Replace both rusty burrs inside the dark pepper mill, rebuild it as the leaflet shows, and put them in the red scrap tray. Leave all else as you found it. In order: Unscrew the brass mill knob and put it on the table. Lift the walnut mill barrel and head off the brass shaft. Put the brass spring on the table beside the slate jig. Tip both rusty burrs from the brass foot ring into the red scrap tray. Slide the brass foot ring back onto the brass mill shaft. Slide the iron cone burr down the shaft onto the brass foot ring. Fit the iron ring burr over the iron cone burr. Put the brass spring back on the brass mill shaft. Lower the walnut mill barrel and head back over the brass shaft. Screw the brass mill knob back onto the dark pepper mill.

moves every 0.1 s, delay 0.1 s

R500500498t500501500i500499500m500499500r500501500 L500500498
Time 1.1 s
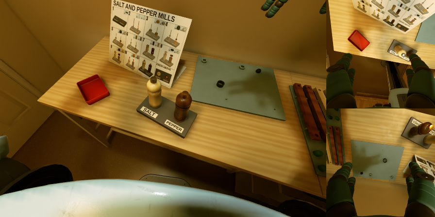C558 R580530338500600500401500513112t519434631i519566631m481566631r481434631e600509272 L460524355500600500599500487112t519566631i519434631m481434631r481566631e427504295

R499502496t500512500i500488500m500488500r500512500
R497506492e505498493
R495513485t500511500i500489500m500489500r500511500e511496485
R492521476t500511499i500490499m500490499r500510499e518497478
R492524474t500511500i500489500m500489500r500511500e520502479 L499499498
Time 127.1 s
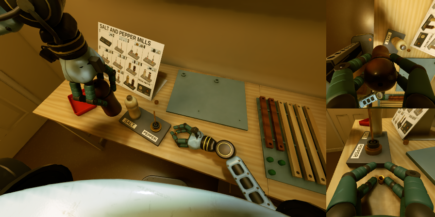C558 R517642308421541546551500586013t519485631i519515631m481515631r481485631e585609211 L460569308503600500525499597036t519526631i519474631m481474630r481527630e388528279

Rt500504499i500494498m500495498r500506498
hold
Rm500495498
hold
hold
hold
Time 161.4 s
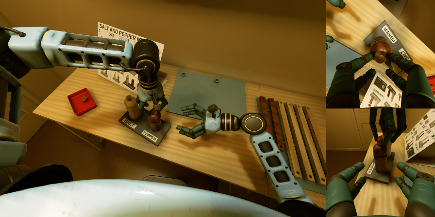C558 R522610308410538523525500597065t519459631i519541631m481540631r481459631e595607224 L492604320500600500405500469030t519523631i519477631m481479630r481521630e417537307

Lm500497501r500503501
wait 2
L496499497500476500500
L492499495500452500500m500499500r500501500
L491500493500435500500e493495496
L491500491500430500500
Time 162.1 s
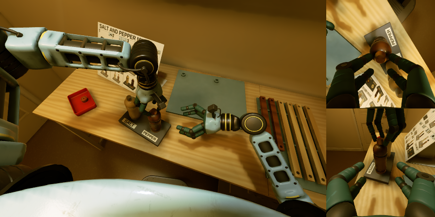C558 R522610308410538523525500597065t519459631i519541631m481540631r481459631e595607224 L490604319500600500421500439030t519523631i519477631m481477631r481523631e416537306

L494500489500429500500
L496499488500429500500
L499499488500429500500e498494498
L501499487500429500500
L504500488500429500500
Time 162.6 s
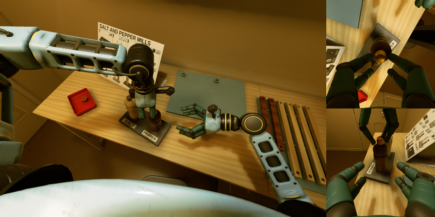C558 R522610308410538523525500597065t519459631i519541631m481540631r481459631e596607225 L488604314500600500526500404030t519523631i519477631m481477631r481523631e414534305

L506500489500429500500
L508500491500429500500
L509499493500429500500e510493503
L510499495500429500500e511491503
L511499497501429500500
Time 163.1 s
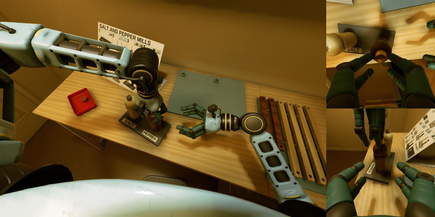C558 R522610308410538523525500597065t519459631i519541631m481540631r481459631e596607225 L492604311500600500597500478030t519523631i519477631m481477631r481523631e418532306

L512500499501429500500
L511500502500429500500
L510500505500429499500
L508500507500429499500e511495502
L506500508500429500500e509492501
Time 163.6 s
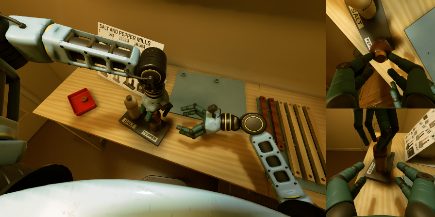C558 R522610308410538523525500597065t519459631i519541631m481540631r481459631e595607224 L497604312500600500566500575030t519523631i519477631m481477631r481523631e423530308

L504499509500429500500
L502499510500429500500
L500499511501429500500
L497499510501429500500
L494499510500429500500e499492497
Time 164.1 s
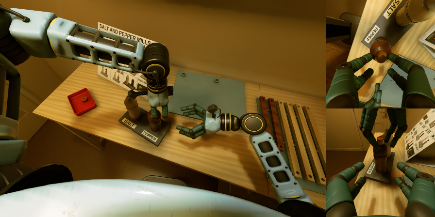C558 R522610308410538523525500597065t519459631i519541631m481540631r481459631e595607224 L498604316500600500474500597030t519523631i519477631m481477631r481523631e425528308

L492500508500429499500e497491496
L491500506500433500500t500495500i500505500m500504500r500496500
L493499503500453500500
Li500505500m500504500r500496500
Lt500497500i500504500m500504500r500496500
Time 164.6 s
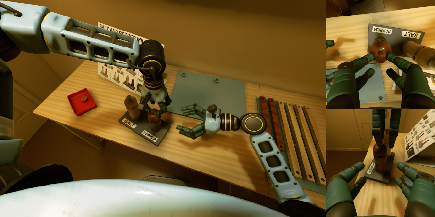C558 R522610308410538523525500597065t519459631i519541631m481540631r481459631e595607224 L495604320500600500407500538023t519519631i519480631m481479631r481521631e424524306

Lt500497499i500506498m500505499r500495499
Lt500491496i500515494m500513495r500487495
Lt500486494i500522490m500519491r500481491
Lt500488495i500519492m500514494r500486494
Lm500507498r500493498
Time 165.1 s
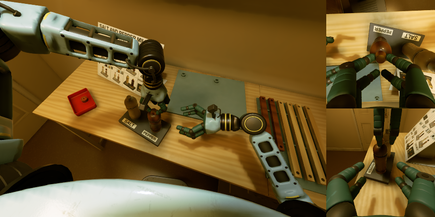C558 R522610308410538523525500597065t519459631i519541631m481540631r481459631e595607224 L495605320500600500406500535018t519517630i519483631m481494626r481506626e424524306

Lt500490497i500517494m500503500r500497500
Lt500491497i500516494m500502500r500498500
Li500514495m500501500r500499500
L500499499500504500500t500493498i500512496m500499500r500501500
L503499497500524500500i500510497m500498501r500502501
L506499495500546500500t500494499m500497501r500503501
L507499492500563500500i500509497
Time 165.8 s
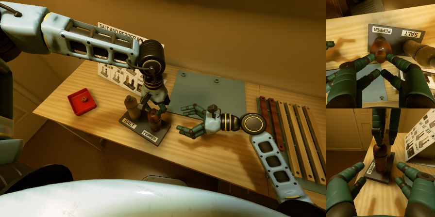C558 R522610308410538523525500597065t519459631i519541631m481540631r481459631e595607224 L495604319500600500413500550018t519517630i519483631m481492628r481508628e424525306

L507499490501569500500t500495499m500497501r500503501
L505500488501571500500i500508498m500497501r500503501e502504502
L503500487500571500500t499496499i500507498m500497501r500503501
L500500487500571501500t499497499i500506498m500497501r500503501
L497500487500571500500m500497501r500503501
